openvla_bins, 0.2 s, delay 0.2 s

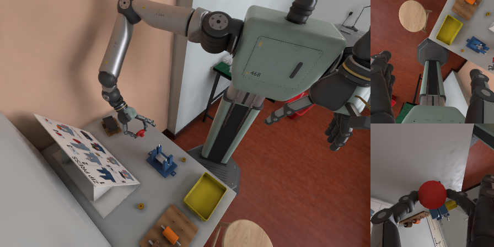R -235 44 893, 42 76 50, 78 -58 23, 41, tips 0 -30 144, 23 86 142, 0 29 146, -23 79 145. L 279 13 415, -12 64 76, -95 -29 9, 126, tips 0 76 145, 23 -74 147, 0 -74 147, -23 -74 147. Base. Camera 1560, 13 -64 -75

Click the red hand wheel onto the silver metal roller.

136 148 129 105 120 121 54 128 128 128 128 128 128 128 128 128 128 128 128 128 128 128 128 128 128 255 128 128 128 128 128 128 128 128 128 128 128 128 128 128 128
